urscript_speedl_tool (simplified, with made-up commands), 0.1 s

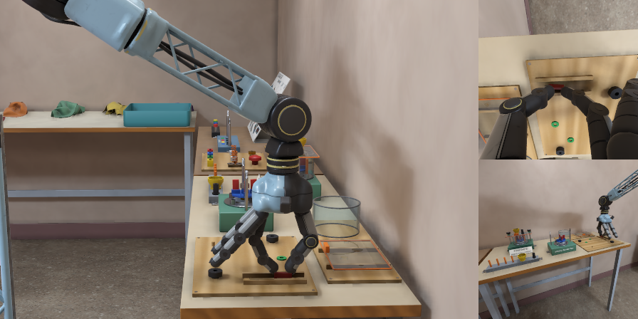R 81 447 1222, 0 100 0, -100 0 6, 11, tips 0 -19 176, 30 122 160, 0 15 178, -30 124 158. Camera 484, 0 20 98, 100 0 0

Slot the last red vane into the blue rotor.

speedl(in_tool([0.000, 0.000, 0.000, 0.00, 0.00, 0.00]), a=5)
rq_move(255)
set_thumb([0.000, 0.000, 0.000])
set_index([0.000, -0.042, 0.032])
set_middle([0.000, 0.000, 0.000])
set_ring([0.000, -0.040, 0.040])
